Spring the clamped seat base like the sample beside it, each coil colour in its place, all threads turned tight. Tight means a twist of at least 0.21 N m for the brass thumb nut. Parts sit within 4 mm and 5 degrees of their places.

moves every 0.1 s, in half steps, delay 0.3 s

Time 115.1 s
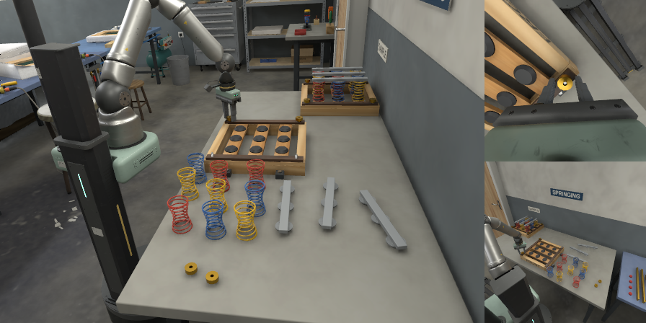C529 R478643600501600500422500563039e417517591

R500500500498388500500
R500500500498390500500
R500500500500390500500
R500498500500388500500
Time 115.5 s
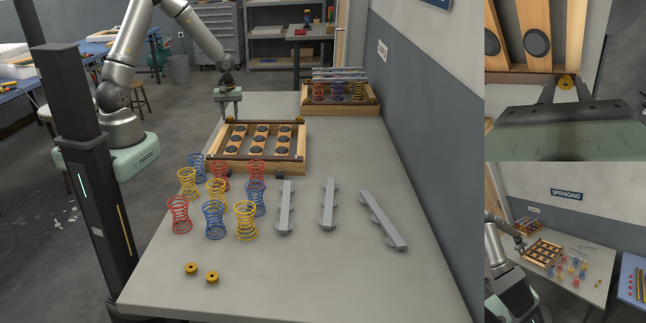C529 R478642600501600500401501483039e421515584

R500500500500388500500
R500500500498390500500
R500500500498390500500
R500500500500390500500
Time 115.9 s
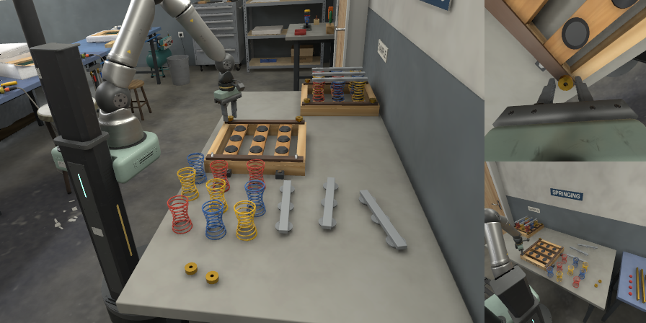C529 R478642600501600500447501415039e424514577

R500500498500390500500
R500500500498388500500
R500500502498388500500
R500500500498390500500
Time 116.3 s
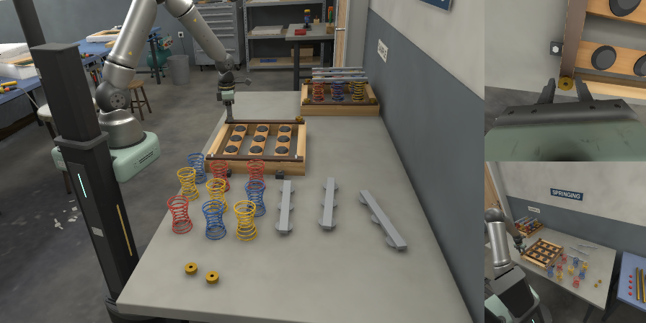C529 R478642600501600501528500404039e428513571

R500500498500390500500
R500500500500390500500
R500500500498388500500e521506465
R500500500498390500500
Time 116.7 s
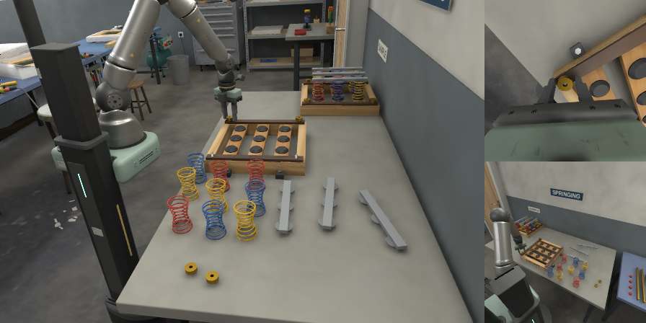C529 R478642600501600500590499457039e431514565

R500500500500390500500
R500500500500390500500
R500502500498396500500
R500502500500436500500
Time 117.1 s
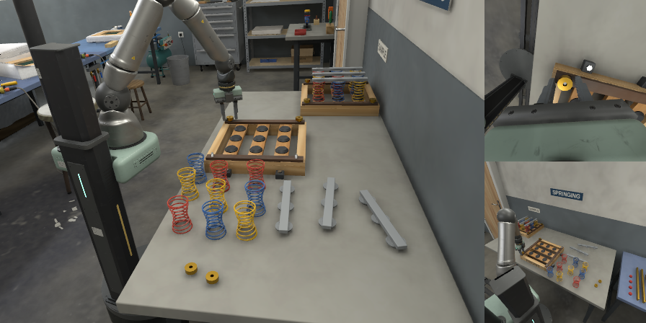C529 R478642600501600500592499539039e436515557

R500500500500478500500
hold
hold
R500500500500502500481
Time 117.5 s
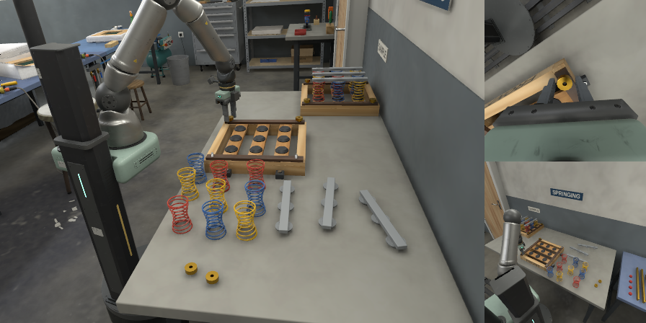C529 R478642600501600500553499585039e438517553

R500500500500510500500
R500500500500548500500
R500500502502592500500
R500500502502612500500
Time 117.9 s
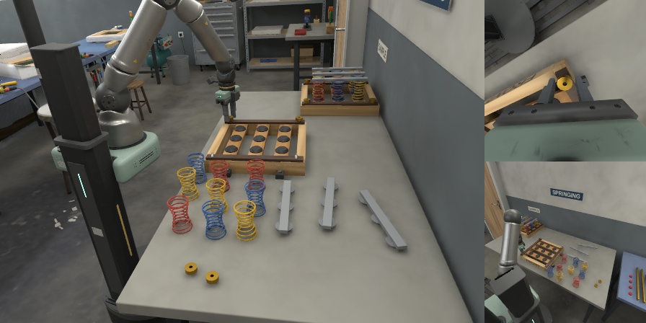C529 R478642600501600500554500584027e438516554

R500500502502614500500
R502500502500614500504
R502500502500614500500
R502500502500614500500
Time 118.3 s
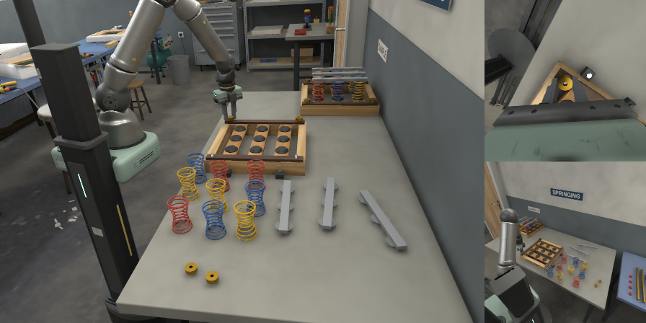C529 R478642600501600500595499532027e434515560

R502500502502614498500
R502500502502616498500
R502500500502616500500
R502500500500614500500
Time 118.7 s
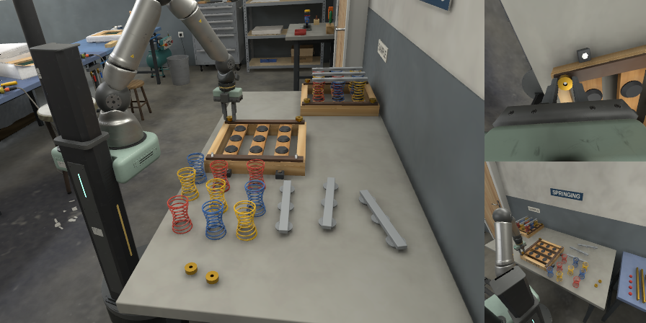C529 R478642600500600500586500449027e430514567

R502500500500614500500
R502500500502614500500
R502500500502616500500e486502524
R502500500500614500500
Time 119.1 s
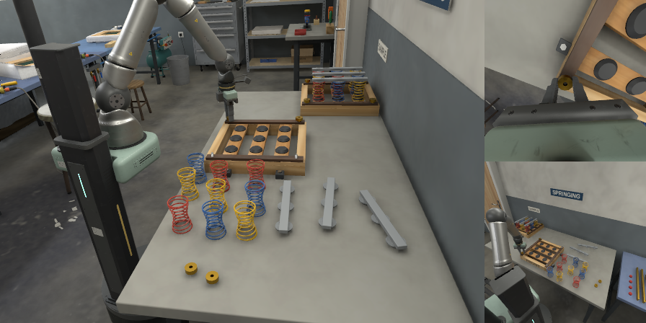C529 R478643600501600500516500401027e426514574

R502500500500606498500
R502500500500566498500
R502500500500524500500
hold
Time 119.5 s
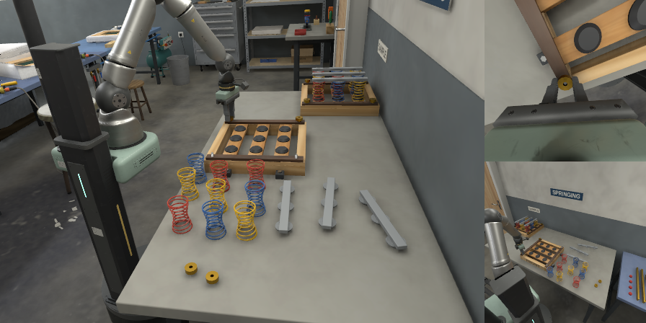C529 R478643600500600500436500424027e423514580

hold
R502500500500512500490
R502500500500526500500
R502500500500532500500
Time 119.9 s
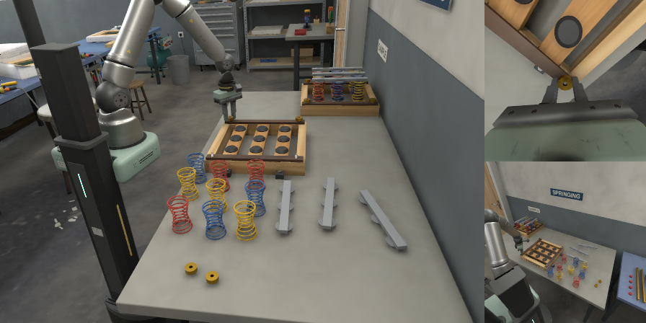C529 R478643600501600500421500438027e422515581

R502500500500532500500
R502500500500532500500
R502500500500534500500
R502500500502534498500
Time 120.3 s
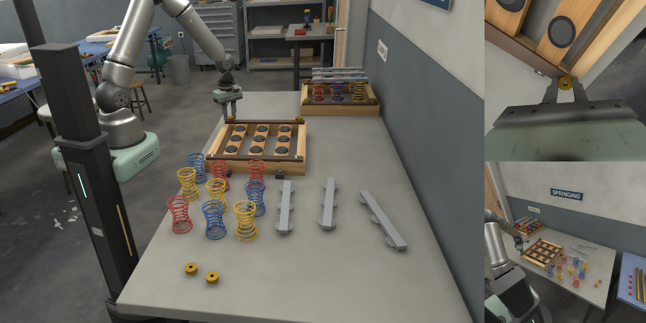C529 R478643600501600500411500455027e421515583

R502500500502532498500
R500500500500490500500
hold
hold
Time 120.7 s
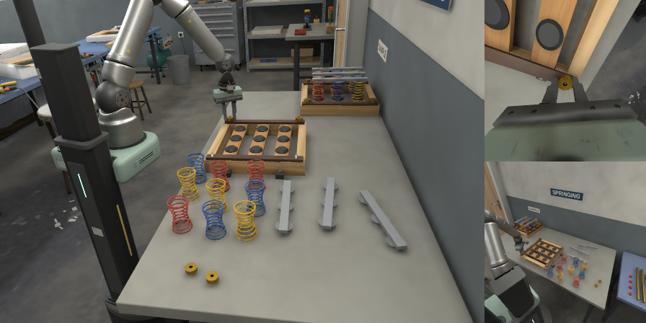C529 R478643600501600501403501477027e420515585

hold
hold
R500500500498510500500
R500500500498522500500
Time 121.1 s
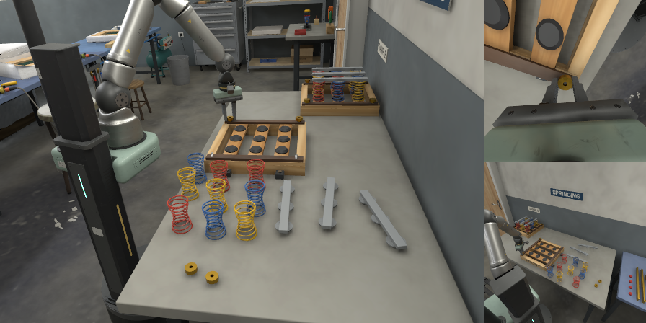C529 R478643600501600500404501471027e421515584

R500500500500518500500
hold
hold
R500500500500516500500
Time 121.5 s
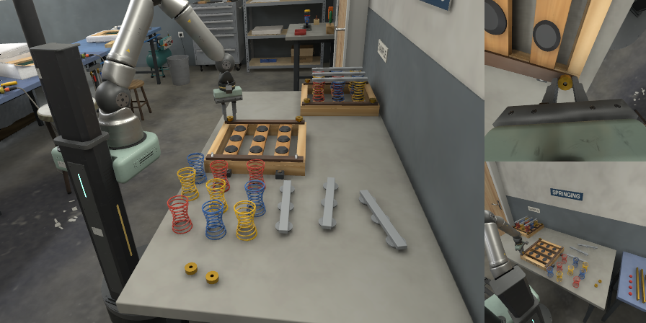C529 R478643600501600500402500480027e420516585

R500500500500528500500
R500500500500522500500
hold
hold
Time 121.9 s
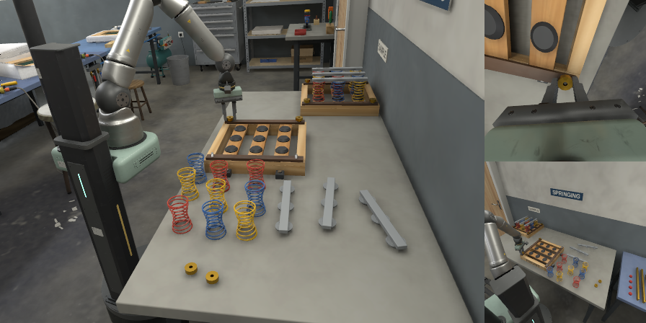C529 R478643600500600500401500489028e420516586

R500500500500502500518
hold
hold
hold
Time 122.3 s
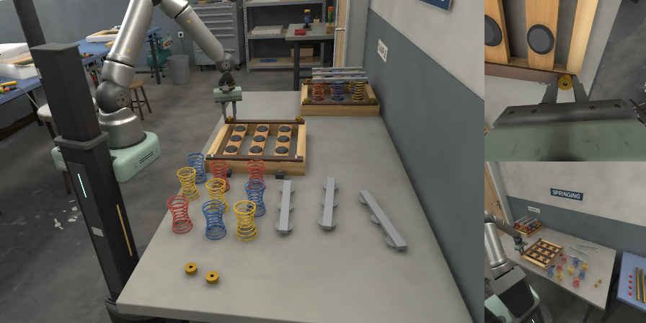C529 R478643600500600500400500492035e419516586

R500498498
R500486486500498500500
R499470467500496500500
R499450437500494500500
R500442411500490500500
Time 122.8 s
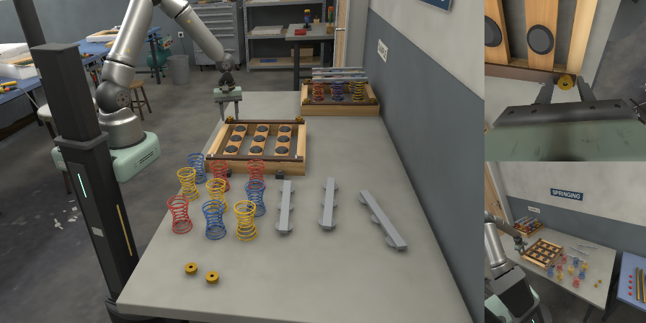C529 R478642599500600500400500493046e419515585

R500456389500486500500
R499478381500484500500
R499492379500480500500
R499498379500476502500
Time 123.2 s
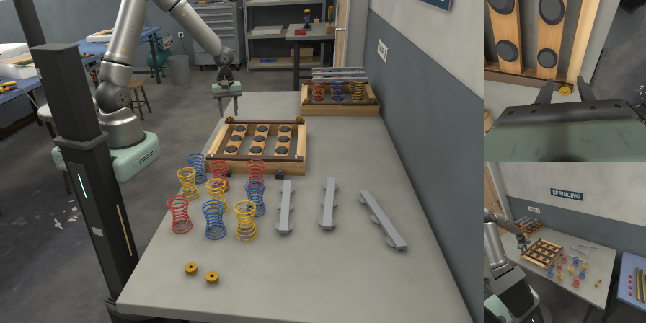C529 R478632584501600500401501486046e414508572

R499500379498472502500
R499500379498470500500
R499500379500468500500
R499500379500466500500
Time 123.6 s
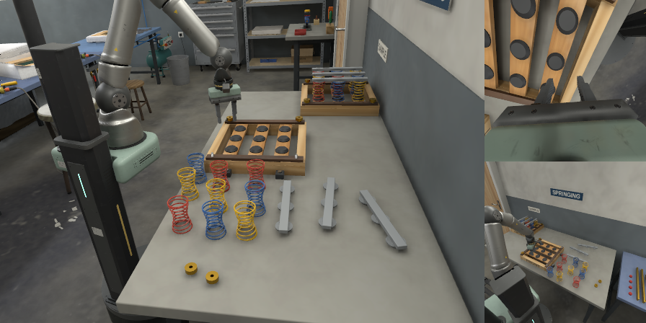C529 R477630557500600500404500471046e415505561

R499500377498464500500
R499498379498464500500
R499500379500466502500
R499500379500466500500
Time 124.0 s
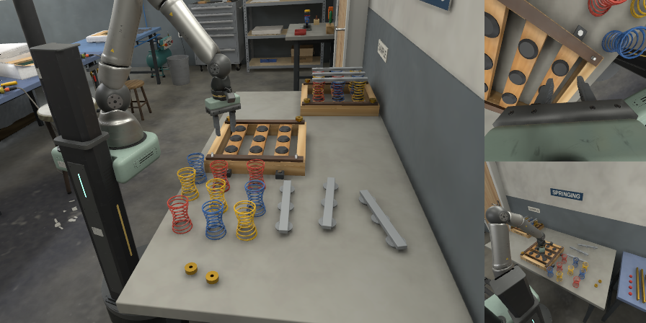C529 R477630530501600500415501448046e419506551

R499500379498466500500
R499498379498466500500
R499500379498464500500
R499500379500464500500
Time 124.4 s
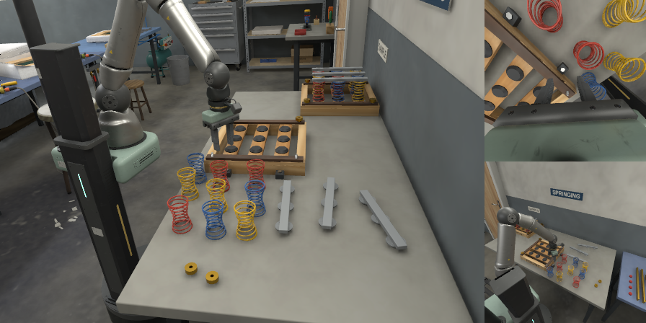C529 R477630503500600501431501428046e425508540

R499500379500466500500
R499500379498466500500
R497500378498466500500
R499500377500466500500
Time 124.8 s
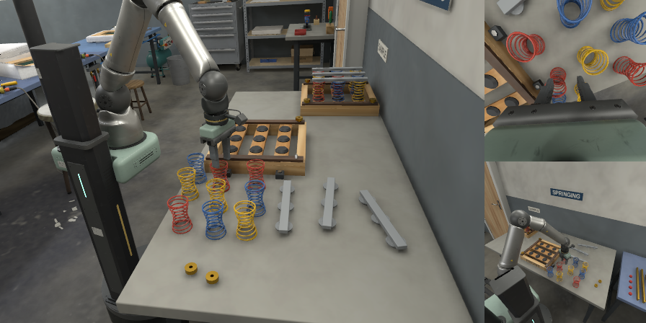C529 R476629476500600500453500412046e432514527

R499500377500466500500
R499500379498468500500
R499500379498472500500
R499506379498474500500
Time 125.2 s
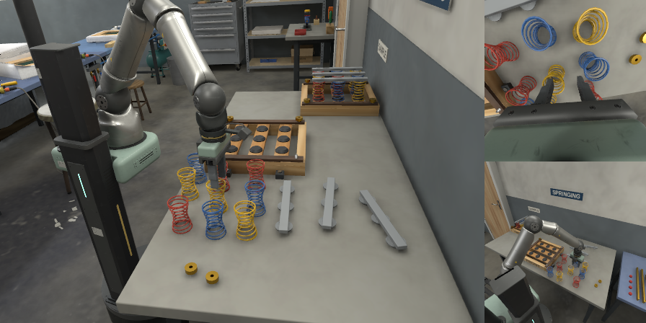C529 R476629449500600500477500403046e436522510

R499524381500478498500
R498544385500482498500
R499566393498484500500
R501576409498488500500
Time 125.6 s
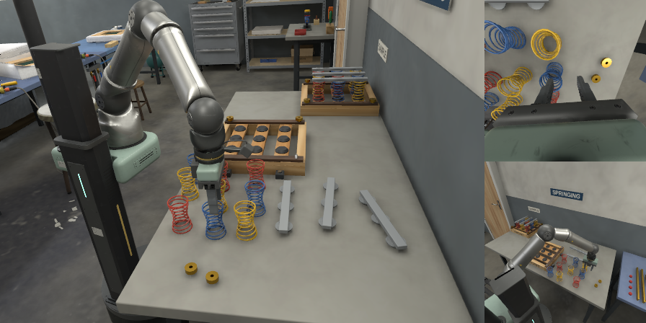C529 R476630422500600500498500400046e437536492

R501570436498492500500
R502556460
R503538480498498498500
R501524492
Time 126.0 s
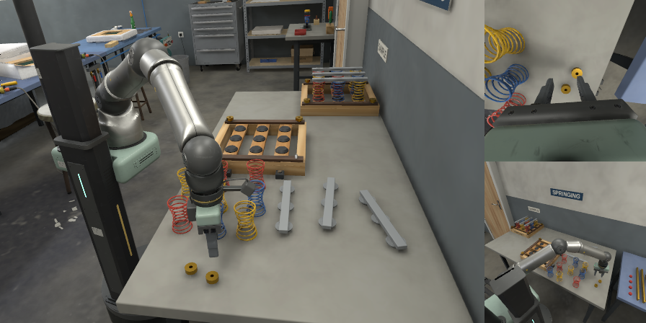C529 R475645401499600500509500400046e438557476

hold
R502502502
hold
hold
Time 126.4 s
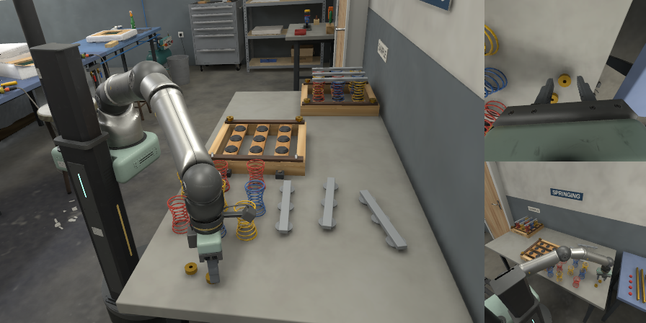C529 R475652397500600500511500401046e438562473

hold
R498504500
R494508501
R492508501502502500500
R492506501
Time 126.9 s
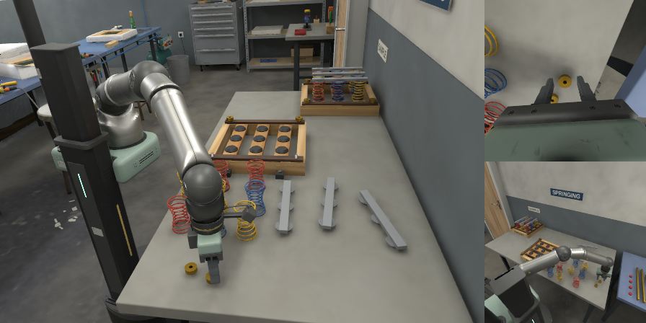C529 R475652397500600499511499401046e438562473

R494508499
R496510499500500502500
R498512500
R500510500
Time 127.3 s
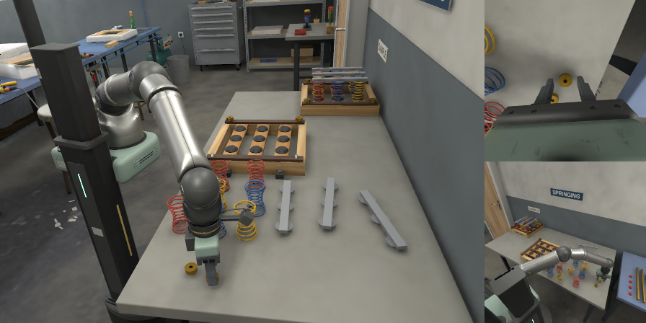C529 R474654397500600500510500400046e437563473

R500510500
R500510500
R500508500
R500504500
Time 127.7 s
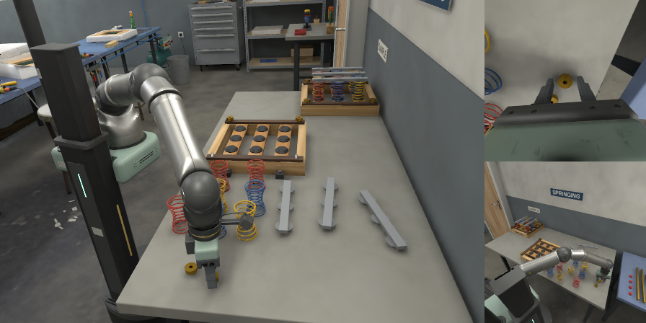C529 R473656397499600500510500400046e438564473

hold
R500500500500500500460
R500500500500500500460
R500500500500500500467
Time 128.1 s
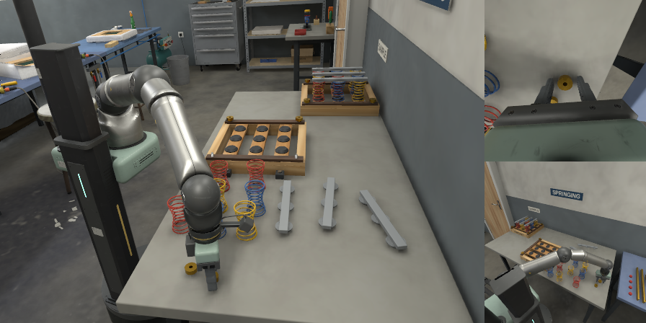C529 R473658397499600500510500400046e438565472

hold
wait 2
R508486513500494500500
R516468529500484500500
R529440553500470500500
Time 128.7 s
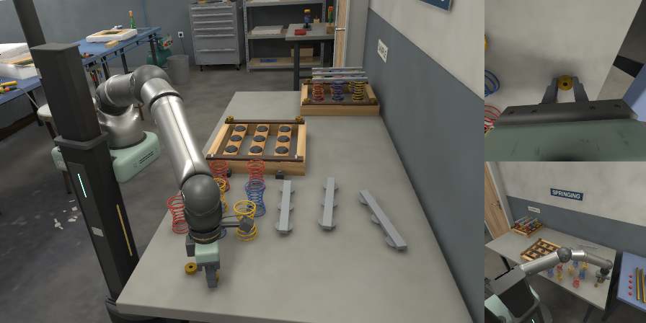C529 R473658397499600500510500400028e438565472

R539422570502460500500
R545412583500450500500
R546414587500442500500
R551424594502436500500
